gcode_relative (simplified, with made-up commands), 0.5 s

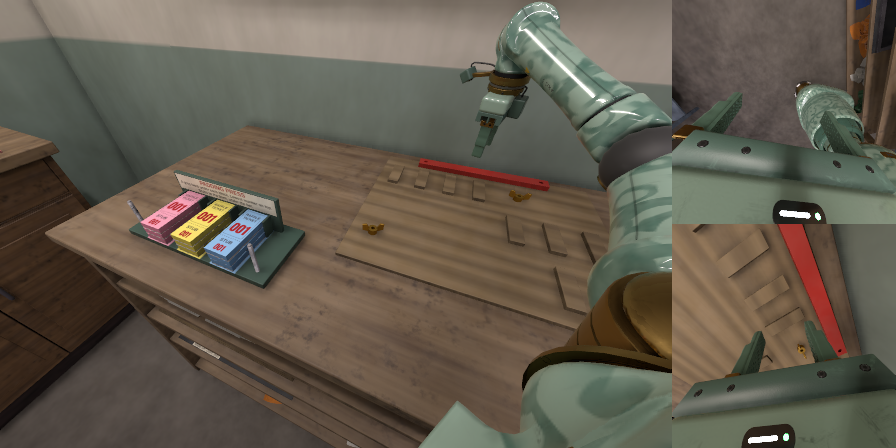R 447 -665 129, 3 -9 -100, 23 -97 10, 56. L 320 403 58, 0 0 -100, 0 -100 0, 110. Base. Head -37 41. Camera 199 -51 386, 60 -45 -66, -60 -80 0

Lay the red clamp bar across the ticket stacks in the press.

T1 G91 G1 X-36.4 Y-103.0 Z-23.2 A-2.0 B0.3 C14.5 S56.2
